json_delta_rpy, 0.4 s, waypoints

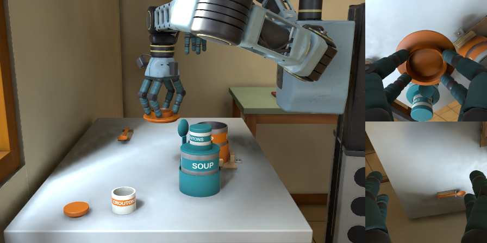R 397 -210 297, 0 0 -100, 0 100 0, 112, tips 19 -66 131, 19 66 131, -19 66 131, -19 -66 131. L 414 186 172, 1 1 -100, -54 -84 -1, 42, tips 19 28 130, 19 -30 131, -19 -28 131, -19 28 130. Base. Camera 163 1139 396, 20 -95 -25, -98 -20 0

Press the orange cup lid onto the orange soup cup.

{"right": {"position": {"x": 0.0, "y": -0.3, "z": -0.1}, "rotation": {"roll": 0.0, "pitch": -0.1, "yaw": 0.0}}, "left": {"position": {"x": -99.6, "y": -91.3, "z": 11.4}, "rotation": {"roll": -0.2, "pitch": 0.6, "yaw": 0.0}, "grip": 0.24, "thumb": {"thumb_x": -0.8, "thumb_y": -20.2, "thumb_z": -6.2}, "index": {"index_x": 0.0, "index_y": 31.3, "index_z": -11.5}, "middle": {"middle_x": 0.0, "middle_y": 30.6, "middle_z": -10.9}, "ring": {"ring_x": 0.0, "ring_y": -28.5, "ring_z": -10.8}}, "base": {"forward": -0.3, "left": 0.0, "turn_left": 0.0}}
